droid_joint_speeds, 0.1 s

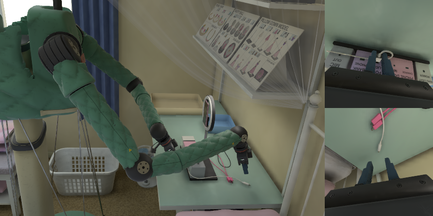R joints 32 24 -24 77 26 -80 40, 931 -337 109, 35 -2 -94, 39 91 13, 32. L joints 48 21 -92 102 11 -77 85, 647 -107 48, 57 -8 -82, 13 99 -1, 15. Torso joints 873. Base. Camera 214 -1445 959, 22 89 -40, 98 -21 5

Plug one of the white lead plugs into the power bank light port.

[0.07, -0.04, -0.02, -0.10, -0.06, 0.00, 0.00, 0.71, 0.00, 0.00, 0.00, 0.01, -0.01, -0.01, 0.00, 1.00, 0.000, 0.000, 0.000, -0.01]
